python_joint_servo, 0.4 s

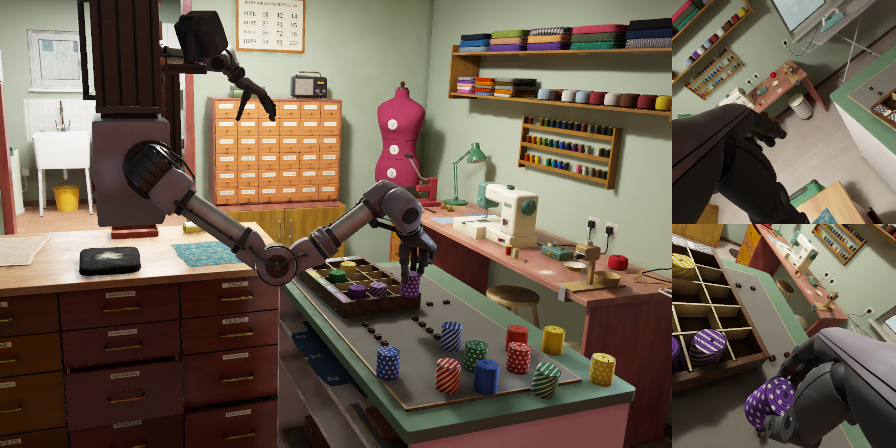R joints 47 16 79 38 -96 -33, 651 -322 1043, 0 0 -100, 78 63 0, 36, tips 15 21 124, 23 72 126, 5 71 125, -12 43 56, -28 39 51. L joints 18 138 119 125 -51 25, 416 414 1378, 0 0 -100, -100 0 0, 96, tips 15 12 123, 26 -105 124, 5 -106 125, -16 -106 122, -40 -102 103. Torso joints 803. Base. Camera -53 -1673 1545, 34 91 -24, 94 -34 3
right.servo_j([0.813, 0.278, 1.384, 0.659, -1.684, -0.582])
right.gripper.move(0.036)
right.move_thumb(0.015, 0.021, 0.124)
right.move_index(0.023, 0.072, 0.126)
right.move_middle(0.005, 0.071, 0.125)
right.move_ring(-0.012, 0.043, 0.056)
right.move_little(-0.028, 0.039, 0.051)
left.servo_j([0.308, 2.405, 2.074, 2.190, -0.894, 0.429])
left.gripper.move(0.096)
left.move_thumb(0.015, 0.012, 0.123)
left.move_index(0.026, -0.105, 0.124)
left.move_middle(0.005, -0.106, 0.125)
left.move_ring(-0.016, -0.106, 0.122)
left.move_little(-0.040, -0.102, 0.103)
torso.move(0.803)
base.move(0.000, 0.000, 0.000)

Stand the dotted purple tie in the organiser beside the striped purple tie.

right.servo_j([0.900, 0.077, 1.255, 0.530, -1.679, -0.670])
right.gripper.move(0.022)
right.move_thumb(0.016, 0.034, 0.121)
right.move_index(0.022, 0.065, 0.124)
right.move_middle(0.005, 0.065, 0.123)
right.move_little(-0.027, 0.039, 0.052)
left.servo_j([0.309, 2.404, 2.075, 2.190, -0.894, 0.430])
